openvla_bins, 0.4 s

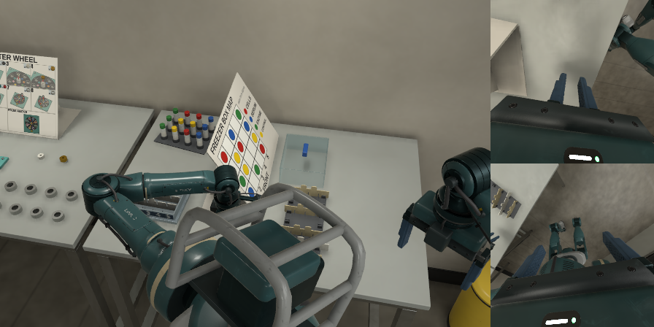R 325 166 806, 2 73 68, 69 48 -54, 110. L -45 195 1324, 2 74 68, -23 66 -71, 23. Base. Camera 1122, -2 -73 -68

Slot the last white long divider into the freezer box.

128 128 128 128 128 128 255 206 127 129 129 127 127 54 128 128 128
